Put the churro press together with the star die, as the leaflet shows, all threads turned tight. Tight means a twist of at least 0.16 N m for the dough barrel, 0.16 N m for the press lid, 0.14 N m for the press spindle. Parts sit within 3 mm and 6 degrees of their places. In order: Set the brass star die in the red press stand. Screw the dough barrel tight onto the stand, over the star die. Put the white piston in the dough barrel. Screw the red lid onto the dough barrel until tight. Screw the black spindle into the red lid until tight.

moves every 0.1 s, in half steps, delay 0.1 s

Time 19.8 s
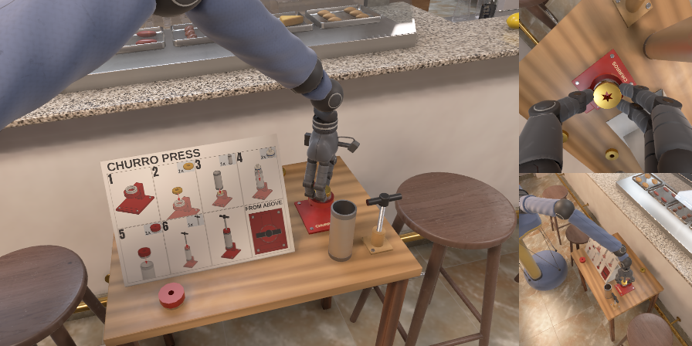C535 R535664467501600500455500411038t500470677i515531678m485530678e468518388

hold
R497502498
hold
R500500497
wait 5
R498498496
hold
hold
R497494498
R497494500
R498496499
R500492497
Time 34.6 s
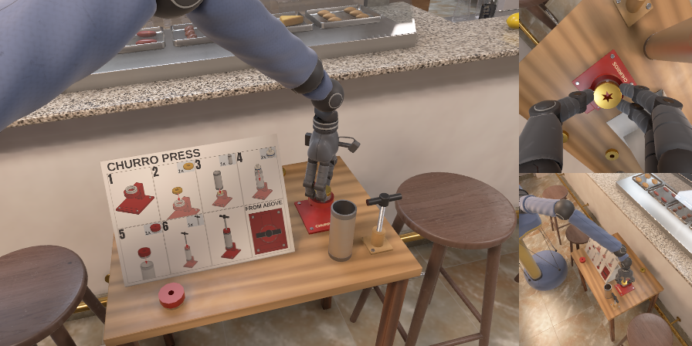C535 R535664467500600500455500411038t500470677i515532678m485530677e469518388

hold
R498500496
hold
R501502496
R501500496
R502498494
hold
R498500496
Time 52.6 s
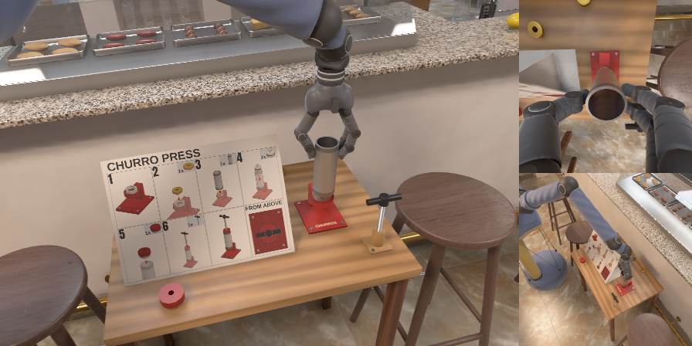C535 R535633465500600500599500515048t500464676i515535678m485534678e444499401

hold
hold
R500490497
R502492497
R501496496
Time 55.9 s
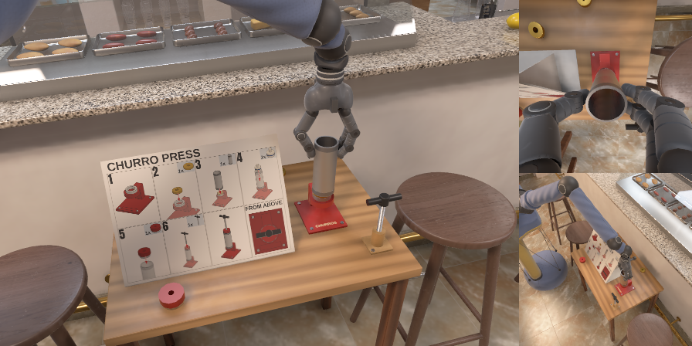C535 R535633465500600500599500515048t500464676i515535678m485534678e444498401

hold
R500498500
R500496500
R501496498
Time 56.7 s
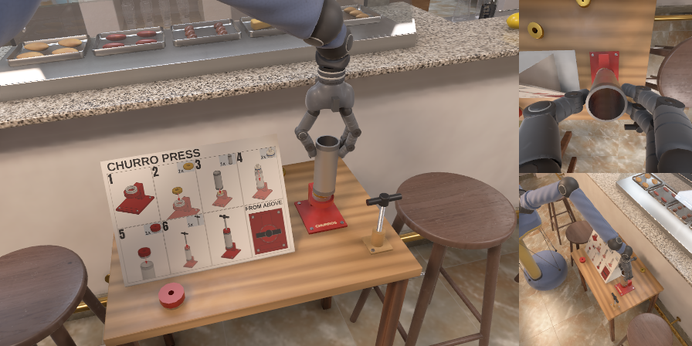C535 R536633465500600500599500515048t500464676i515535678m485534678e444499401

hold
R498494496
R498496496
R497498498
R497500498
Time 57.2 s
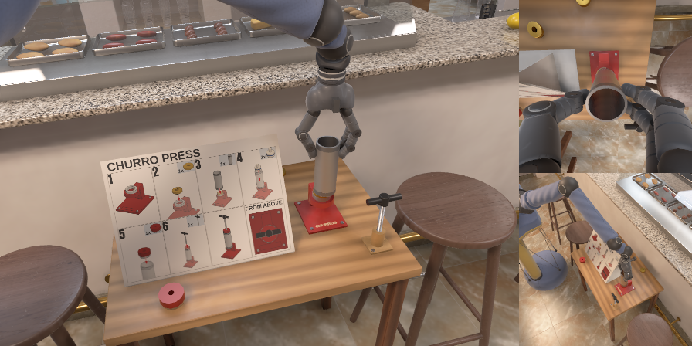C535 R536633465500600500599500515048t500464676i515535678m485534678e444499401

hold
R500498500
R501496498
R501496496
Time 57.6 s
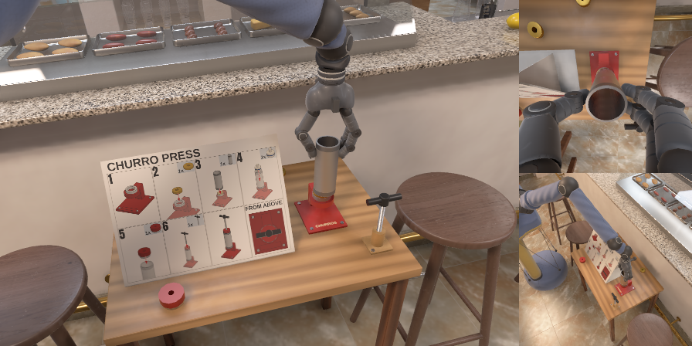C535 R536633465500600500599500515048t500464676i515535678m485534678e445499401

R499496494
R496492492
R495492494
hold
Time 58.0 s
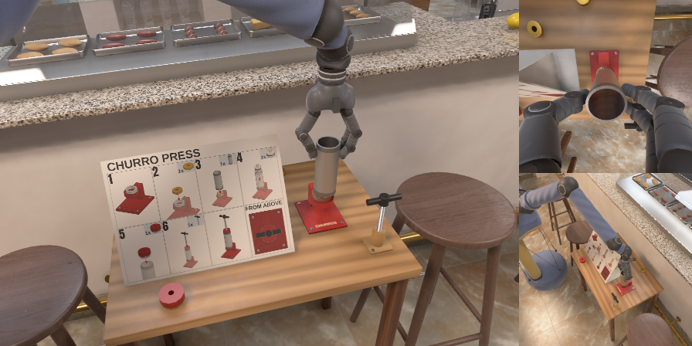C535 R536633464500600500599500515048t500464676i515535678m485534678e444499401

R496490499
R497492498
R497496498
R498498496
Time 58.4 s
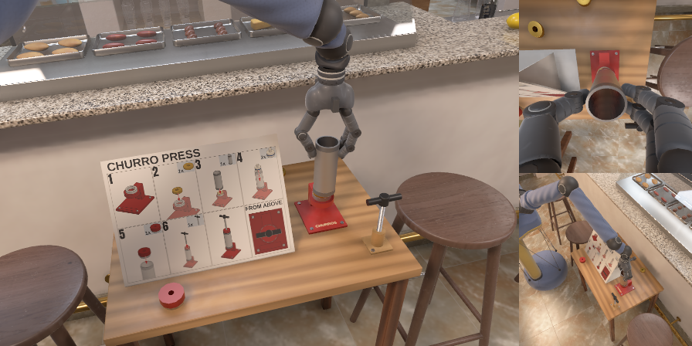C535 R536633464500600500599500515048t500464676i515535678m485534678e444498401

R498500496
hold
R500500497
R501498498
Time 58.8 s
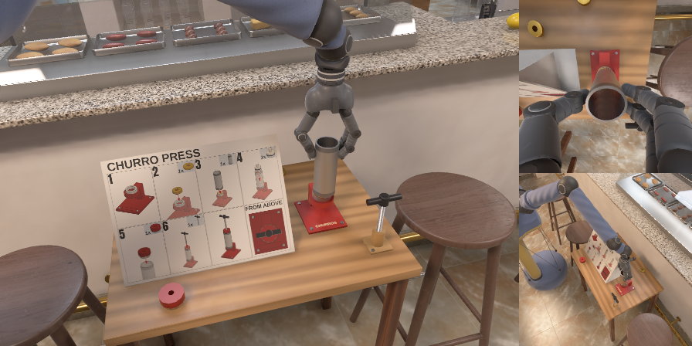C535 R536633464500600500599500515048t500464676i515535678m485534678e444498401

R498496499
R495496496
R495496496
R494492498
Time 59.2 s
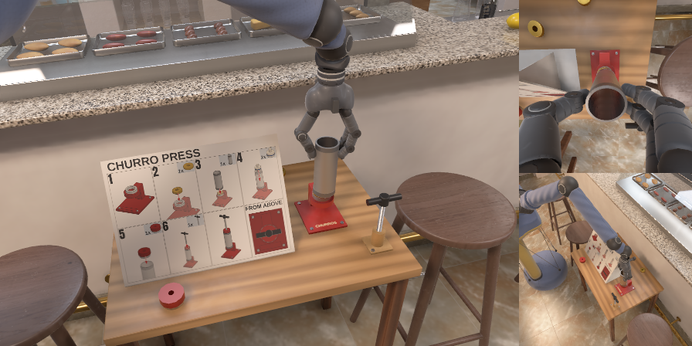C535 R535633464500600500599500515048t500464676i515535678m485534678e444498401

R496494499
R496492499
hold
R497494498
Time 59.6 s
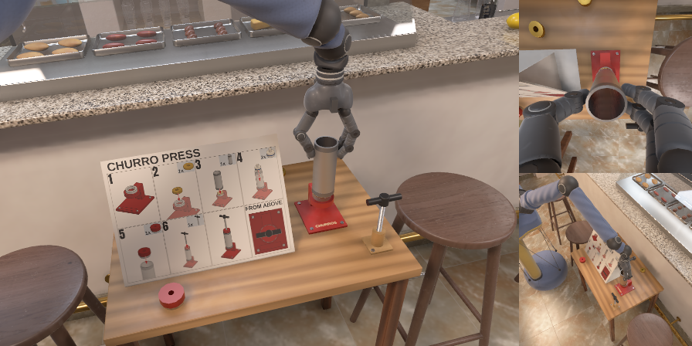C535 R535633464500600500599500515048t500464676i515535678m485534678e443498401

R497496498
R497498498
hold
R500498497
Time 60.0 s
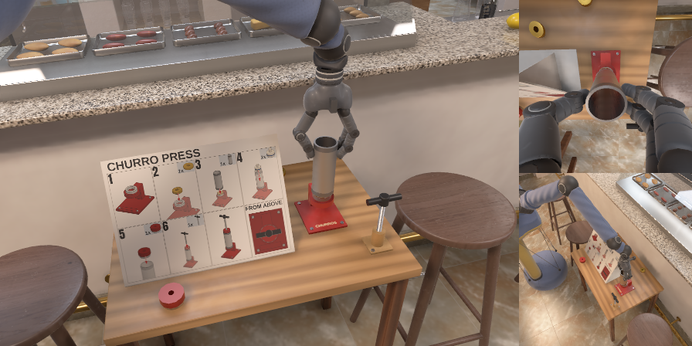C535 R535633464500600500599500515048t500464676i515535678m485534678e443498401

R501498498
R500496500
hold
R498496499
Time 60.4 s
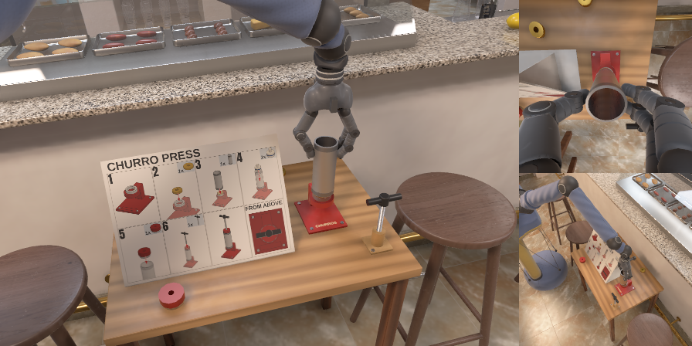C535 R535633464500600500599500515048t500464676i515535678m485534678e444498401

R497492500
R499494502
R498494499
R498490499
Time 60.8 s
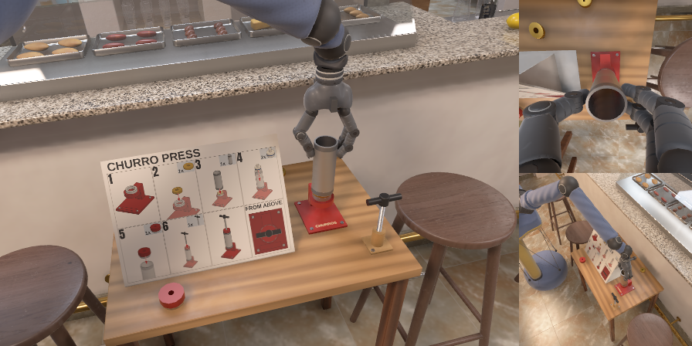C535 R535633465500600500599500515048t500464676i515535678m485534678e444498401

R500488497
R498494496
R498498496
R498500499
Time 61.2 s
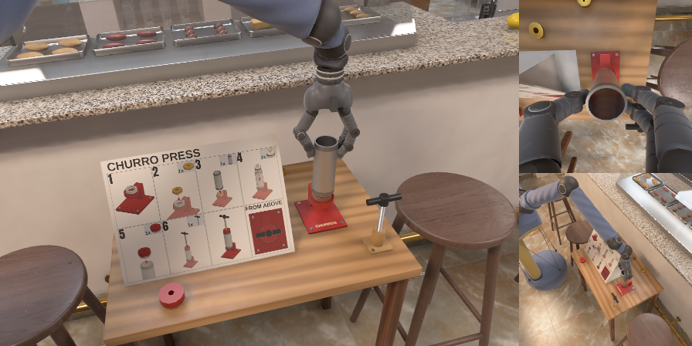C535 R535633465500600500599500515048t500464676i515535678m485534678e444498401

R498500499
R498502496
R500500497
R502498501
R500494497
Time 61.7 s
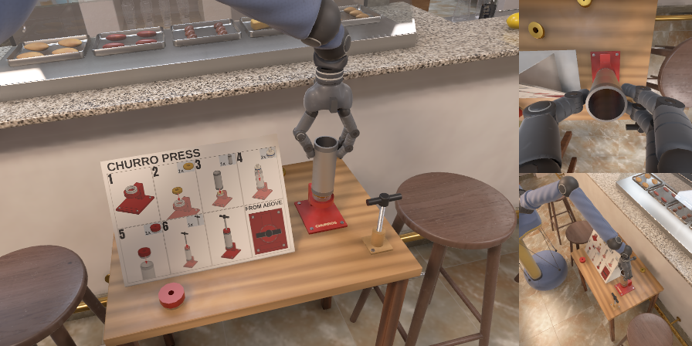C535 R535634465500600500599500515048t500464676i515535678m485534678e444499401

hold
R496492495
R497498498
R500502497
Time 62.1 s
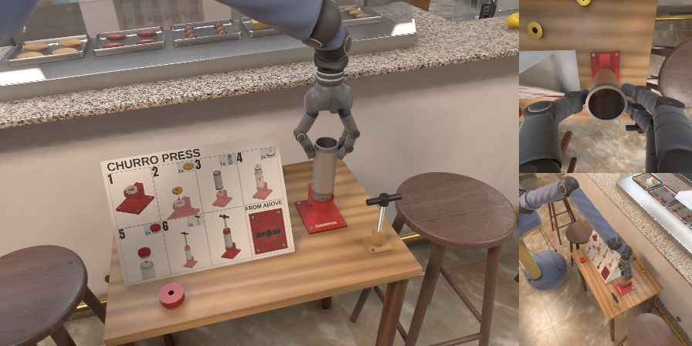C535 R535634465500600500599500515048t500464676i515535678m485534678e444499401

R500502497
hold
R497498498
R498498496
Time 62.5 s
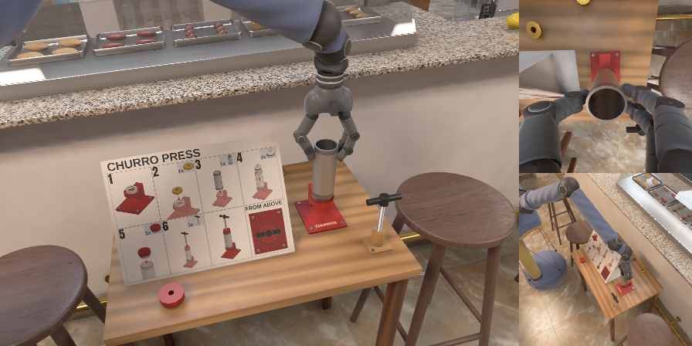C535 R535636465500600500599500515048t500464676i515535678m485534678e444500402

R498500496
R500502497
R498502499
hold
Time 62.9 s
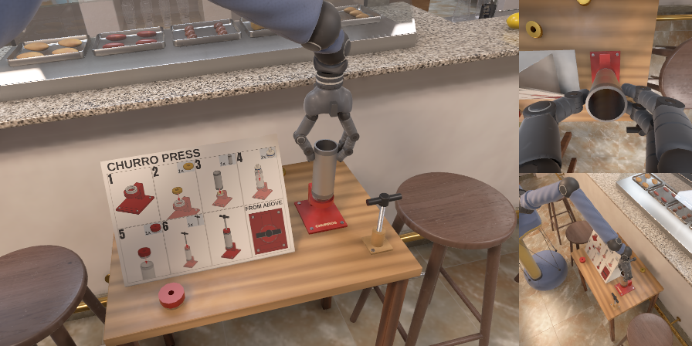C535 R535636465500600500599500515048t500464676i515535678m485534678e444500402

hold
R498500496
hold
hold
R498494496
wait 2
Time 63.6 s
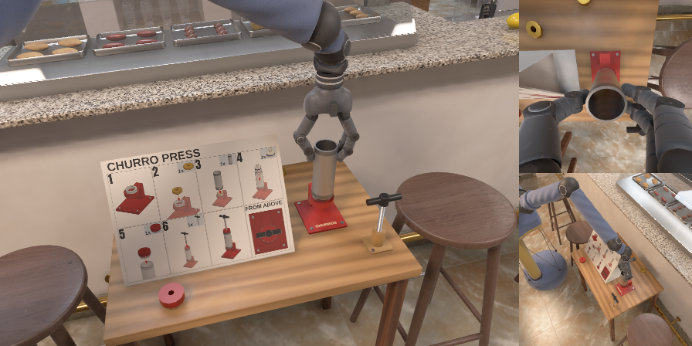C535 R535636465500600500599500515048t500464676i515535678m485534678e444500402

hold
hold
R498496499500516500500
R498498499500536500500
R498500499501566498500
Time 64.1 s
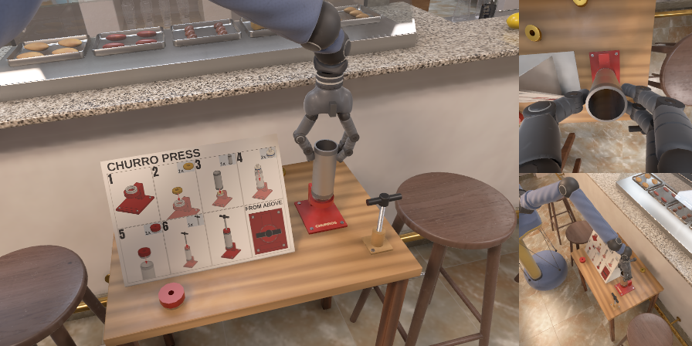C535 R535636465500600500600500507048t500464676i515535678m485534678e445500401

R499502502501592498500
R499500502498604499500
R501498498498606499500t500522494i500486496m500488497
R503498500498606499500
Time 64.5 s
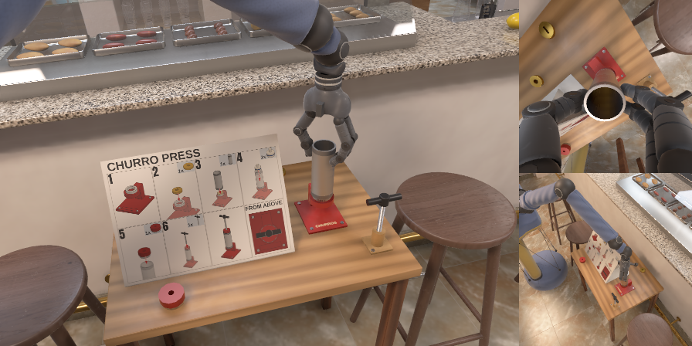C535 R534636465500600500582500443048t500462676i515533678m485532677e449498395

R504498501498608499500i500486497
R506498499500608497500
R506498499500606497500
R507500498498606499500
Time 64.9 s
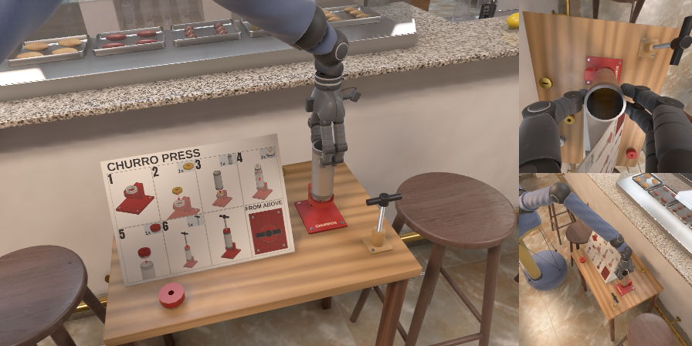C535 R534636466500600501516501401048t500462676i515533678m485532677e456498388

R508500499498608499500
R508498496498608499500
R508498496498608499500
R508498493497606498500
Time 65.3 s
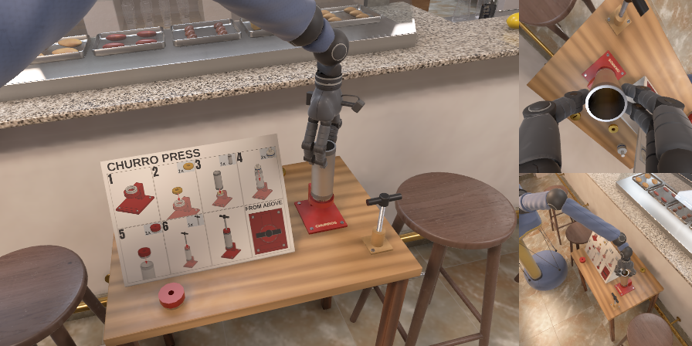C535 R535637466499600501433500426047t500464676i515535678m485534678e466504379

R506496492497606498500t500518495i500483496m500484496
R506496492498608499500
R506494492498608499500
R504494491498606499500
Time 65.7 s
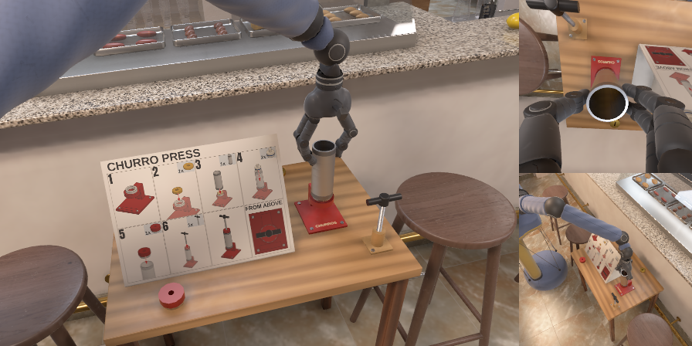C535 R535637466499600501401499486048t500465676i515536678m485534678e472509375

R502494491497608498500
R500492493497608498500
R500492493498608499500
R499490492498606499500
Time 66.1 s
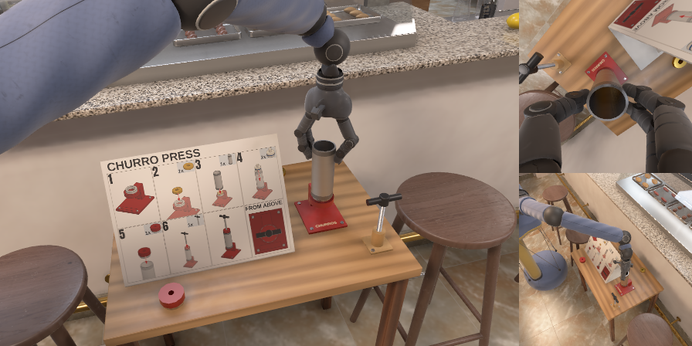C535 R536637465500600500421499562048t500465676i515536678m485534678e479518371

R500490493498606499500
R499488494498606499500
R496488495498604499500e509540512
R498488496498590499500e494510521
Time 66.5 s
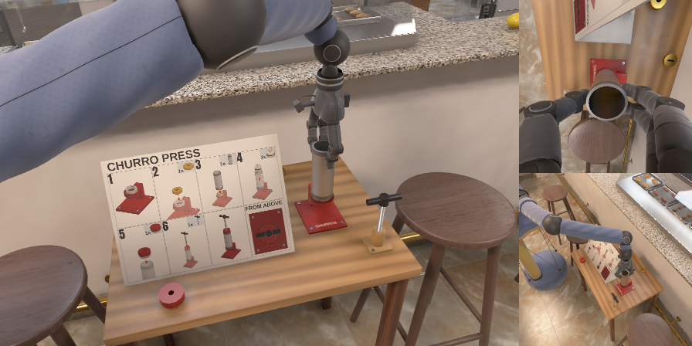C535 R536637465500600501488499599048t500464676i515536678m485534678e484528367

R498488496498570499500e485490526
R498488496498540499500e486492525
Re490502523
hold
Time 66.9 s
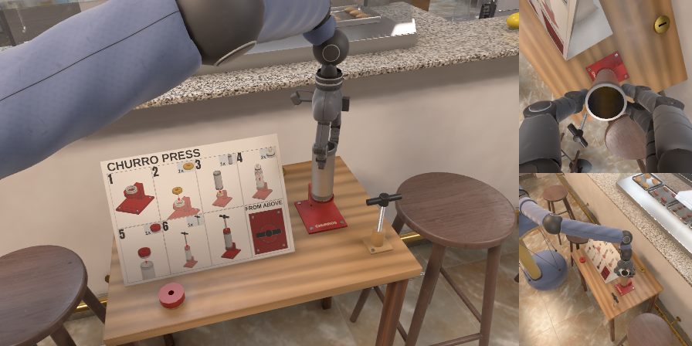C535 R536637465500600500531500595048t500463677i515535678m485533678e484527367

hold
R498494493500500500500
hold
hold
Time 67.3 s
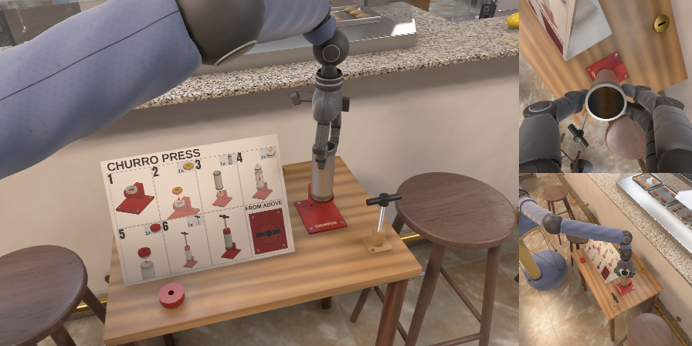C535 R536637465500600500531500595048t500463677i515535678m485533678e484527367

hold
R498490496500498500500t500516496i500486496m500488497
R498490496500494500500t500507499i500494499m500495499e489498524
R498490496500492500500t500499500i500501500m500501500e486494525
R498490496500488500500t500499500i500502500m500502500
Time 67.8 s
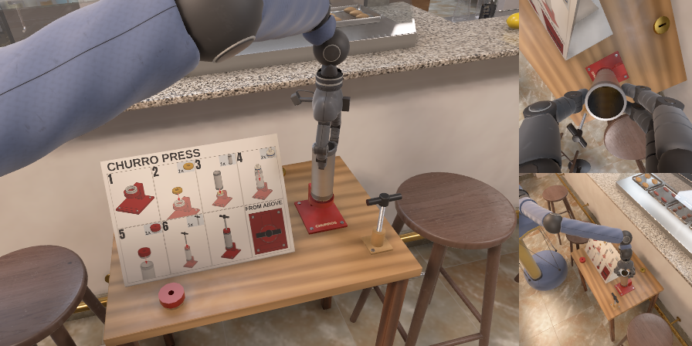C535 R536637465500600500528500596050t500462677i515536679m485534678e483525368

R497492498500476500500t500497500i500503500m500503500
R495496496500460500500t500497500i500504500m500504500
R497500498500430500500
R497500498500402500500m500503500
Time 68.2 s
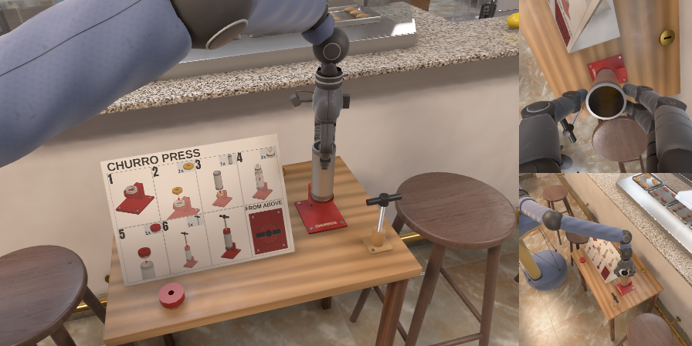C535 R535636465500600500505500600056t500459677i515539679m485537678e481522369

R498500496503390500500m500502500
R496500495502388501500m500502500e472470527
R496498495502388501500
R500496497503390500500
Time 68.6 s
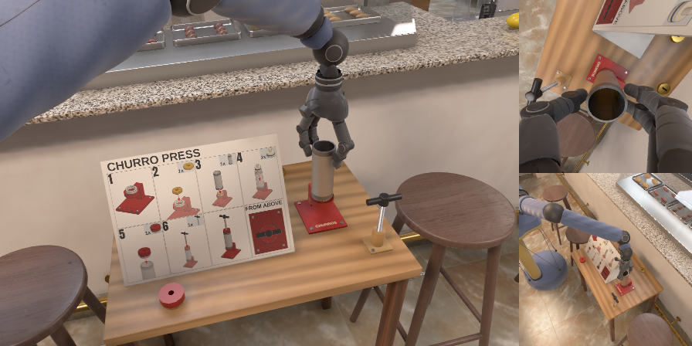C535 R535637465500600500431500572059t500458677i515540679m485539678e476514372

R500496497503390500500
R500494497502388501500
R498494496502388501500e463482542
R498496496503390500500
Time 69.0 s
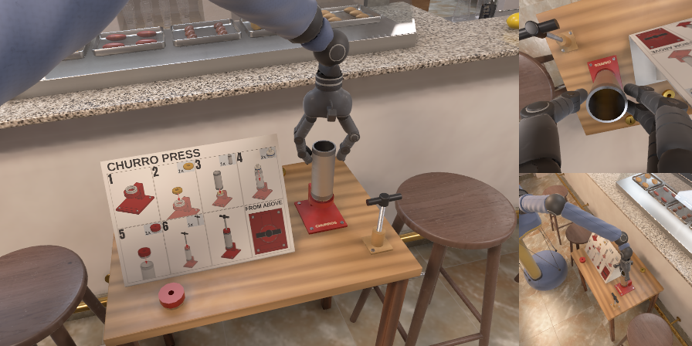C535 R535637465500600500401500486059t500458677i515540679m485540678e466504379

R498494496503390500500
R500496497503388500500
R500496497502388501500
R498496496502390501500
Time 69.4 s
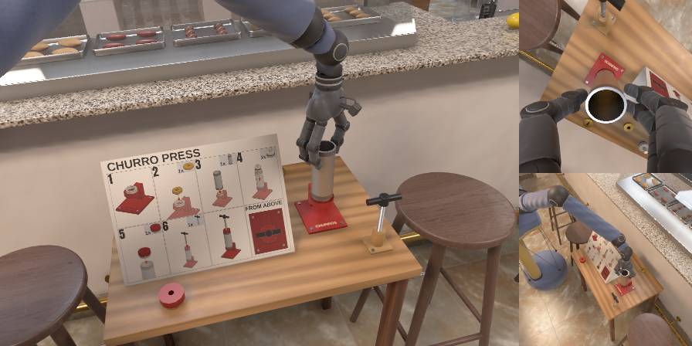C535 R535637466500600500435500424059t500458677i515540679m485540678e460500384

R497494498503390500500
R497496498503390500500
R498494496502390501500
R499496494502388501500
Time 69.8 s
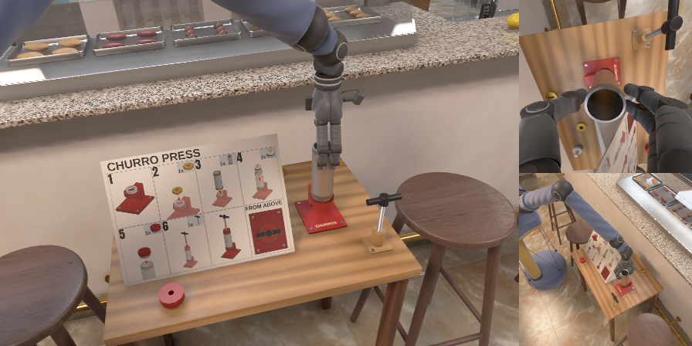C535 R535637466501600500513500401059t500458677i515540679m485540678e452498392

R500496497502388501500
R498496496502392501500
R498496496502410501500
R498494496502430501500
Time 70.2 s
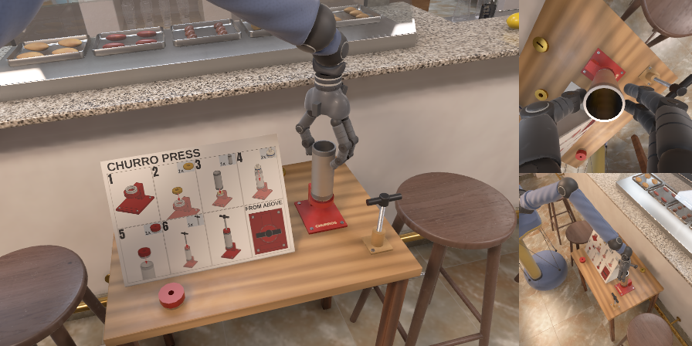C535 R534637466501600500585499447059t500458677i515540679m485540678e445500401

R499496494502462501500
R499496494500488500500
hold
hold
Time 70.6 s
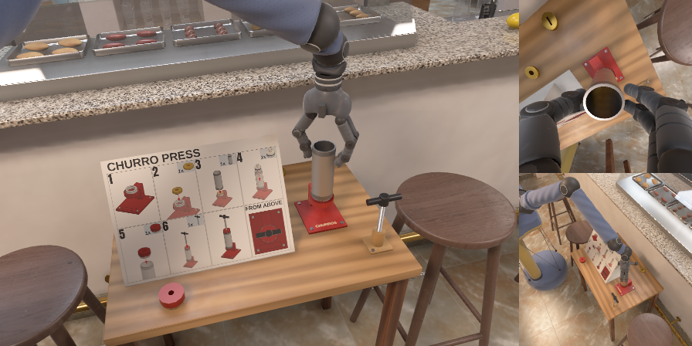C535 R535637465501600500593499463059t500458677i515540679m485540678e443500403

Rt500501499
hold
R498498499
R498500499
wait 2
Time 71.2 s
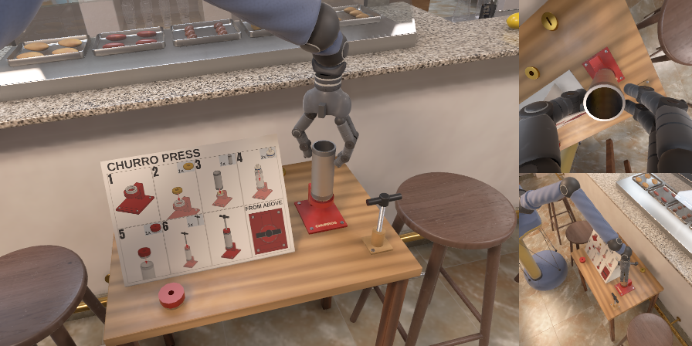C535 R534637466500600500593500463059t500458676i515540679m485540678e444501403

hold
Rt500500501i500494499m500495500
hold
hold
Ri500495500m500495500
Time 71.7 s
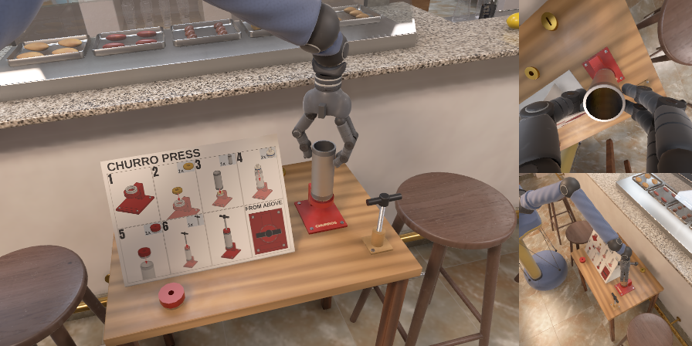C535 R535637466500600500593500463054t500458677i515535678m485535678e444501403

Rm500495500
Ri500501500
Ri500501500m500495500
Rt500505499i500497500m500498500
Rt500510498i500493499m500495499
Rt500514497i500490498m500492498
R500496497500512500500
R500496497500534500500t500513497i500490497m500490497
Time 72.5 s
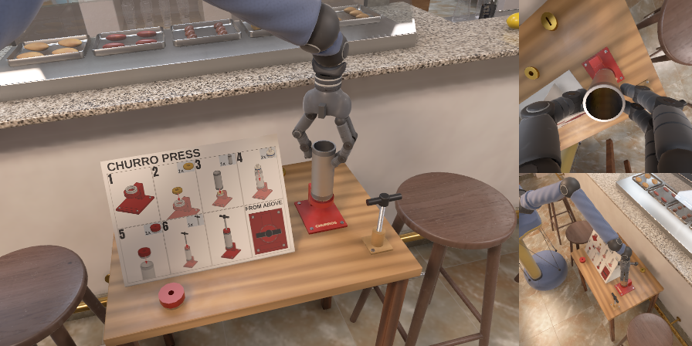C535 R535637465501600500593499463050t500460677i515533678m485532678e444501403

R498496499500562500500i500490498
R498496499500590500500m500491498
R500496500501608498500
R500496500501612498500
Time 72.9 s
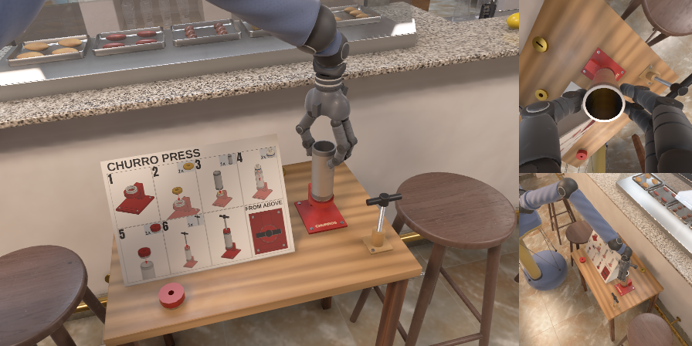C535 R535637465500600500561500420049t500460677i515532678m485531678e449498396

R502496501498612499500
R502498501498612499500
R503498500500614497500e539524479
R504496498500612497500
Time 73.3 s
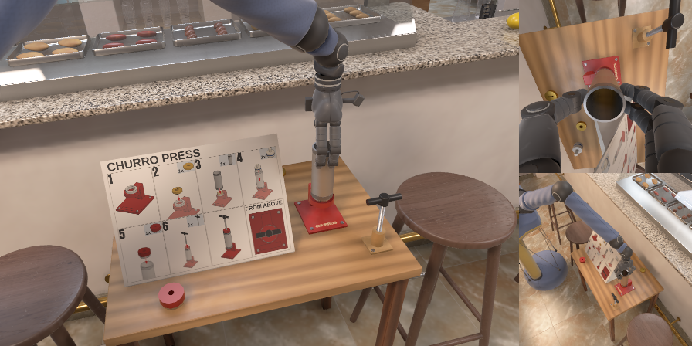C535 R534637466500600500492500400049t500461676i515533678m485532678e455498390

R504498498498612499500
R504498498498614499500
R505498496500614497500t500511498m500489497
R504498495500612497500
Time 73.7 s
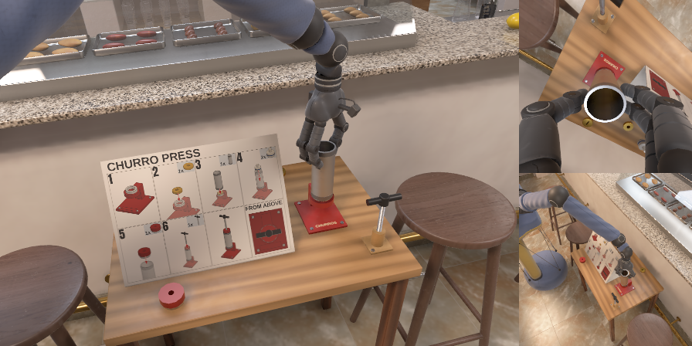C535 R534637466499600500421499439049t500461676i515533678m485532678e462501383

R504498495498612499500
R502498494498612499500
R502498494498614499500e532548491
R500498493498614499500
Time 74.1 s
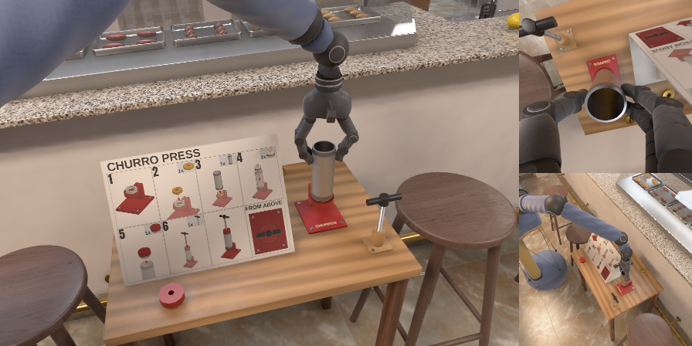C535 R535637466500600501402499518049t500462676i515534678m485533678e471508376

R499498494497612498500i500488497m500488497
R499498494498612499500
R498498493498614499500
R498496493497612500500
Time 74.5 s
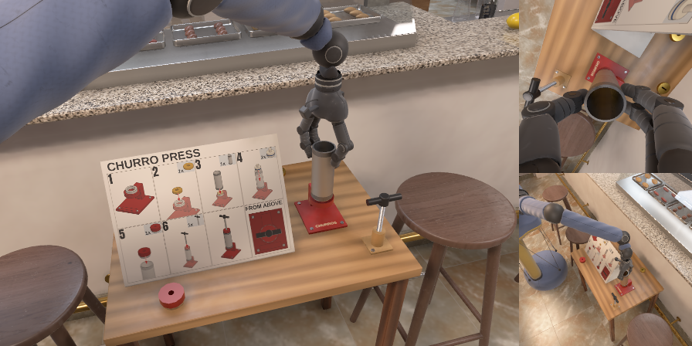C535 R535638465500600501447499585049t500462676i515534678m485533678e478516371

R496496495497602500500
R494496495498584499500e513542510
R494496495498556499500
R495496494500526500500
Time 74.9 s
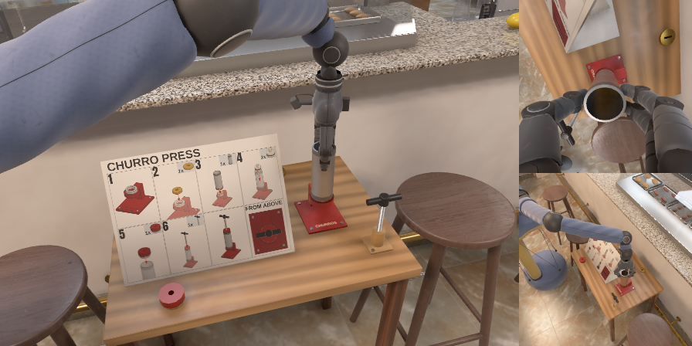C535 R535638465500600500523499597049t500461676i515533678m485532678e483526368

hold
hold
R496496495500500500500
hold
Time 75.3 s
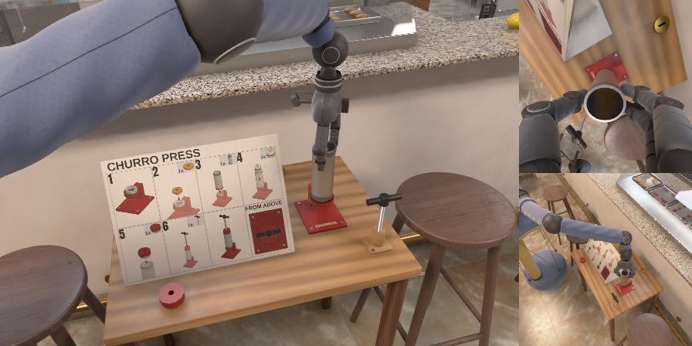C535 R535638465500600501530499595049t500461676i515533678m485532678e484526367

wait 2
R495496496500496500500t500509498i500490498m500490498
R492496497500494500500t500504499i500496499m500496499
R492496497500492500500t500499500i500501500m500501500
R495496496499486502500t500498500i500502500m500502500
